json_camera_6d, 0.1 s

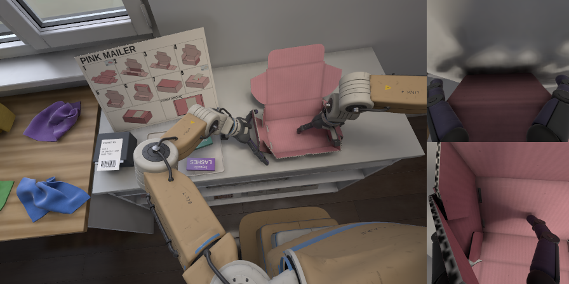R 372 -48 834, 15 19 97, -98 15 12, 110, tips 0 -64 146, 0 63 147. L 182 -19 851, 77 19 61, -10 -91 41, 126, tips 0 102 126, 0 -102 129. Base. Camera 1559, -8 -40 -91
{"right": {"position": [0.372, -0.048, 0.834], "rotation": [0.128, 0.970, -0.206, -0.981, 0.155, 0.120], "gripper": 0.110, "thumb": [0.000, -0.064, 0.146], "index": [0.000, 0.063, 0.147]}, "left": {"position": [0.182, -0.019, 0.851], "rotation": [-0.633, 0.374, 0.678, -0.102, -0.908, 0.406], "gripper": 0.126, "thumb": [0.000, 0.102, 0.126], "index": [0.000, -0.102, 0.129]}, "base": [0.000, 0.000, 0.000]}

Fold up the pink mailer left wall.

{"right": {"position": [0.372, -0.043, 0.844], "rotation": [0.129, 0.970, -0.206, -0.982, 0.154, 0.109], "gripper": 0.095, "thumb": [0.000, -0.057, 0.148], "index": [0.000, 0.061, 0.148]}, "left": {"position": [0.203, -0.019, 0.855], "rotation": [-0.640, 0.370, 0.673, -0.100, -0.909, 0.404], "gripper": 0.126, "thumb": [0.000, 0.102, 0.126], "index": [0.000, -0.102, 0.128]}, "base": [0.000, 0.000, 0.000]}
